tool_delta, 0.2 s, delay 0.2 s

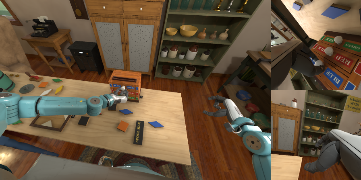R 368 449 278, -35 74 57, 48 -38 79, 41, tips 15 8 124, 15 85 125, 6 43 74. L -77 489 416, 9 18 98, -91 -38 15, 9, tips 21 -29 124, 15 -63 125, 7 -43 66. Base. Camera 651, 0 76 64, 100 0 0

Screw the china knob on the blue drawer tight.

R500500500500500500501t500500500i500501500m500500500 L500499501492500541491t494485496i503516495m500500498 B500500500
